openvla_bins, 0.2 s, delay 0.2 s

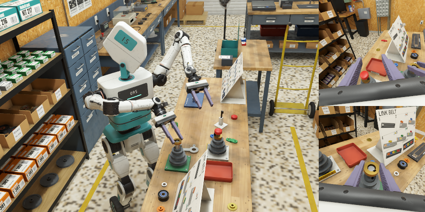R 98 189 1671, 49 80 -36, -84 32 -43, 46. L 262 -4 1689, 29 79 -54, -96 20 -21, 60. Base. Camera 1203, -7 -86 -51

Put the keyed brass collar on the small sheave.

128 128 128 128 128 128 75 128 128 128 128 128 128 120 128 128 128
